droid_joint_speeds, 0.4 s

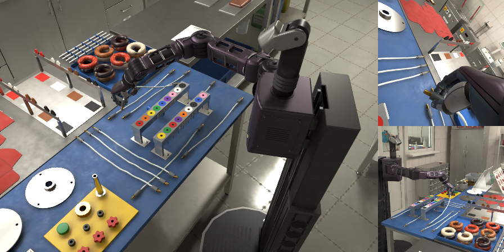R joints 88 36 -96 79 62 -61 47, 634 -169 157, -5 -7 -100, 100 5 -5, 10, tips 12 28 105, 20 50 106, 5 52 105, -9 36 47, -18 36 43. Torso joints 753. Base. Camera 179 753 1077, 13 -67 -73, -98 -19 0

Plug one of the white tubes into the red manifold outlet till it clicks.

[0.00, 0.02, 0.00, 0.00, 0.01, 0.01, -0.01, 1.00, 0.000, 0.000, 0.000, 0.000, 0.000, 0.000, 0.000, 0.000, 0.000, 0.000, 0.000, 0.000, 0.000, 0.000, 0.000, 0.000, -0.005, -0.013, 0.027]
